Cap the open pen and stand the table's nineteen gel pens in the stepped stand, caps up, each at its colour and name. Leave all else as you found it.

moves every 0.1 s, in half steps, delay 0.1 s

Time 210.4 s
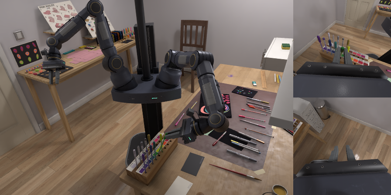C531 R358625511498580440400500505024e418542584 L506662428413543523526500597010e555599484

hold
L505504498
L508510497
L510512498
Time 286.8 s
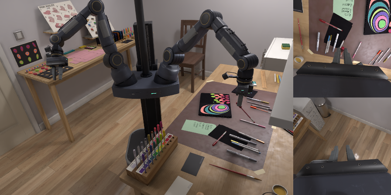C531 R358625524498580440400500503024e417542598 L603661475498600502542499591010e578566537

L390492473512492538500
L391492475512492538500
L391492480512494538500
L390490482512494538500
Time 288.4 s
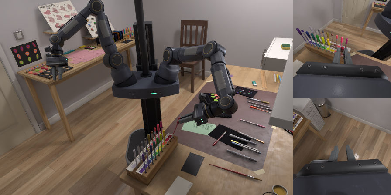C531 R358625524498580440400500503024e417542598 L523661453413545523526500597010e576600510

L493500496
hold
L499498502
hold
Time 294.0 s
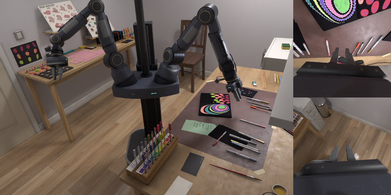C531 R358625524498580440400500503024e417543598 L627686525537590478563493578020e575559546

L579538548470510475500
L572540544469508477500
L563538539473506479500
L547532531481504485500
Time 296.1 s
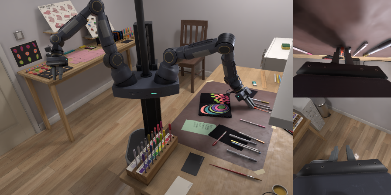C531 R358625524498580440400500503024e417543598 L654707532552570452568499573014e598597533

hold
hold
hold
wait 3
L497490501
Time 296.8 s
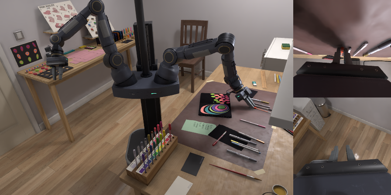C531 R358625524498580440400500503024e417543598 L654707532552571452568499573010e598597533

L497478501
L499460502
L499452502
L500464500
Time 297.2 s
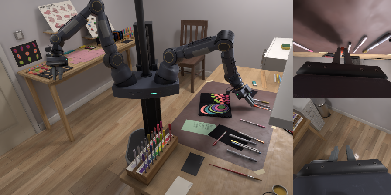C531 R358625524498580440400500503024e417543598 L654702532552571452568499573010e597593533

L500486500
hold
hold
hold
L482476491500498509500
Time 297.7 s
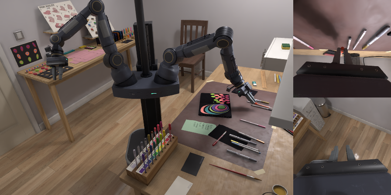C531 R358625524498580440400500503024e417543598 L654699532552571452568499573010e595589534

L465450477499496520500
L449428467498496526500
L441420463498498530500
L433418459500498534500
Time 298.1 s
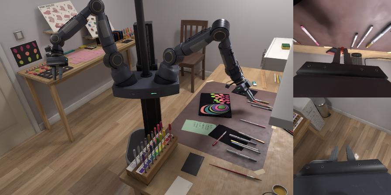C531 R358625524498580440400500503024e417543598 L648690528545576453566507575010e589577538

L429420454500498536500
L427426449500500534500
L423430444502500535500
L419438443504502536500
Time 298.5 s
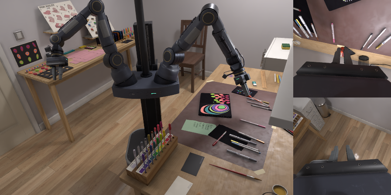C531 R358625524498580440400500503024e417543598 L633674518526584453562523575010e576559549

L416448441507502535500
L412456439508502536500
L410462435510502537500
L409470433511504535500
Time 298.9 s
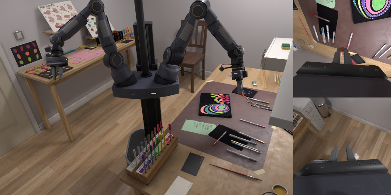C531 R358625524498580440400500503024e417543598 L618664507507589456557533575010e565552551

L409478433514504534500
L409484433515504532500
L410488431517504533500
L410490431519504532500
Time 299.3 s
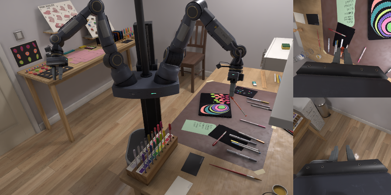C531 R358625524498580440400500503024e417543598 L597658491480592466549540578010e560552544

L408490430521504533500
L411490434520504531500
L412490434522502532500
L414490435525502531500
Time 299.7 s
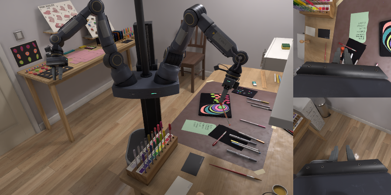C531 R358625524498580440400500503024e417543598 L578656477459589480542538582010e556558531

L418490440525502531500
L417490439526502529500
L418490440526500529500
L418492442526500527500
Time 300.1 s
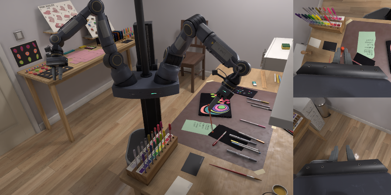C531 R358625524498580440400500503024e417543598 L563654465442581495536532588010e553568518

L424494447526498527500
L420496450528498528500
L418502453528498528500
L416512463527496525500
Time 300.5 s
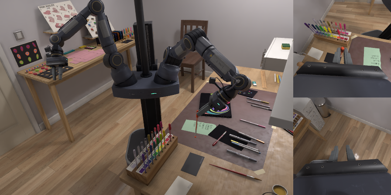C531 R358625524498580440400500503024e417543598 L544653451426566511530518593010e552582507

L414520474527496525500
L421526488525496522500
L431532498520496517500
L448526505511498510500
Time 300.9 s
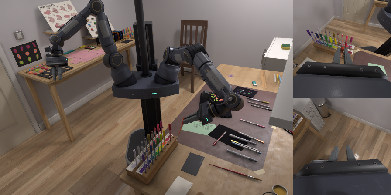C531 R358625524498580440400500503024e417543599 L526657445415549521527504596010e550597499

L467520508
L481512506
L491508504
L496502503
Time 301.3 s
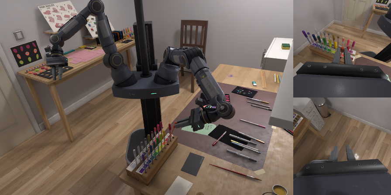C531 R358625524498580440400500503024e417543599 L518662446413544523526500597010e547600498

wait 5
L501498503
hold
hold
hold
L506506501500498500500
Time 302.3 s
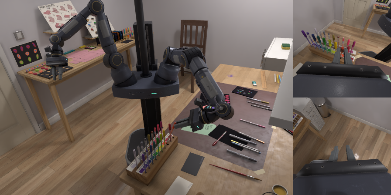C531 R358625524498580440400500503024e417543598 L518662446413544523526501597010e546599498

L509512500502498501500
L512512499
L509508500
L504504502498500499500
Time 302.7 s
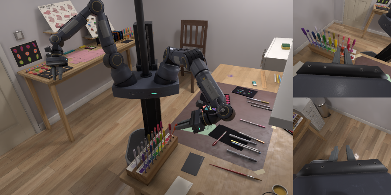C531 R358625524498580440400500503024e417543599 L519664445413543523525500597010e547602497

L495504504498500495500
L486502506496500487500
L478500507495500479500
L471500508492500471500
